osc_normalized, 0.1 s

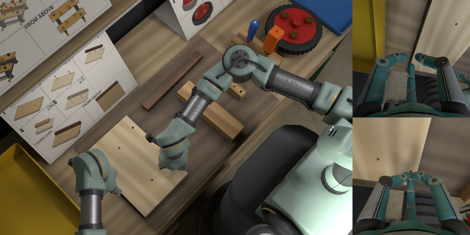R 389 159 62, 0 0 -100, -34 -94 0, 3, tips 0 -10 147, 8 4 146, -8 3 146. L 467 366 143, 0 0 -100, 71 -70 0, 20, tips 0 18 146, 16 -9 146, -15 -9 146. Base. Camera 139 399 1345, 26 -26 -93, -72 -70 0

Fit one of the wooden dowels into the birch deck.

[-0.003, -0.002, -0.010, 0.014, -0.004, 0.000, 1.00, 0.000, 0.000, 0.000, 0.000, 0.000, 0.000, 0.000, 0.000, 0.000, 0.000, 0.000, 0.000, 0.000, 0.000, 0.000, 0.72, 0.000, 0.000, 0.000, 0.000, 0.000, 0.000, 0.000, 0.000, 0.000, 0.000, 0.000, 0.000]
